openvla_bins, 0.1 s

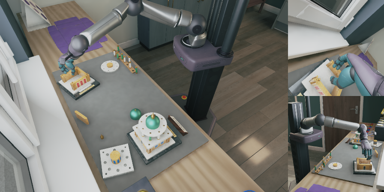R -406 -130 1063, -3 64 76, -91 -33 25, 28, tips 15 25 124, 24 68 125, 6 69 125, -10 41 64, -22 40 58. Base. Camera 798, -1 -69 -73

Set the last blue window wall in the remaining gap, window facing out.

132 136 121 129 118 118 76 128 128 128 128 128 128 128 128 128 128 128 128 128 128 128 128 128 128
